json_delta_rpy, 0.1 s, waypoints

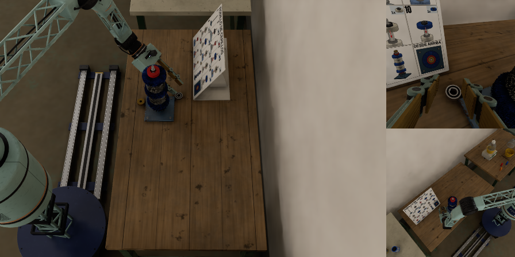R 607 -643 68, -40 -69 -60, -86 51 0, 50. Base. Camera -522 -760 1712, 47 1 -88, 1 -100 -1

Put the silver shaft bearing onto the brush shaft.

{"arm": {"position": {"x": -16.3, "y": -8.0, "z": -27.2}, "rotation": {"roll": -0.1, "pitch": 0.1, "yaw": 0.6}}, "base": {"forward": 0.0, "left": 0.1, "turn_left": 0.0}}
